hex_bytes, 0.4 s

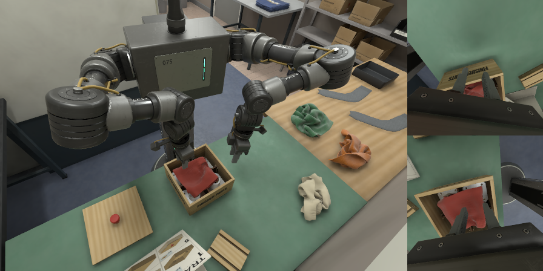R -60 654 411, 0 100 -1, -54 0 84, 35. L 146 667 449, -10 99 -12, 6 -11 -99, 33. Base. Camera 1639, 3 77 64, 100 -4 0

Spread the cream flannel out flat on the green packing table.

7FB801802800800800AD6CB585A7E28647C6D06B40800800800
